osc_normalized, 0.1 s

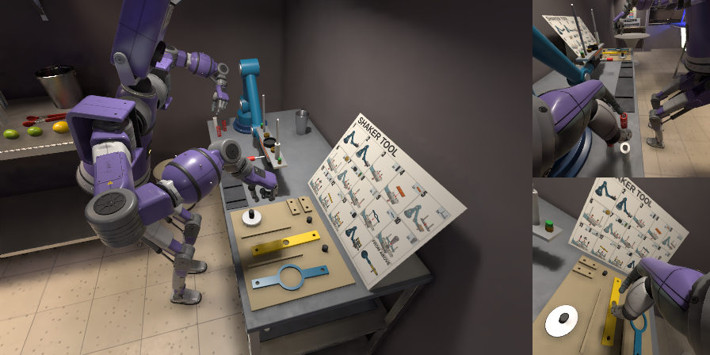R 480 -239 188, 0 0 -100, 100 8 0, 16, tips 15 25 124, 15 68 126, 6 43 74, -10 40 66. L 214 481 123, -40 -31 -86, -57 82 -3, 20, tips 15 -22 124, 15 -72 126, 6 -43 74, -10 -40 66. Base. Camera 490 -841 796, 0 76 -65, 100 0 -1

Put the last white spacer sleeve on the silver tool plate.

[0.000, 0.000, 0.000, 0.000, 0.000, 0.000, 0.66, 0.000, 0.000, 0.000, 0.000, 0.000, 0.000, 0.000, 0.000, 0.000, 0.000, 0.000, 0.000, -0.016, 0.037, -0.061, 0.009, -0.002, -0.026, 0.58, 0.000, 0.000, 0.000, 0.000, 0.000, 0.000, 0.000, 0.000, 0.000, 0.000, 0.000, 0.000, 0.000, 0.000, 0.000]
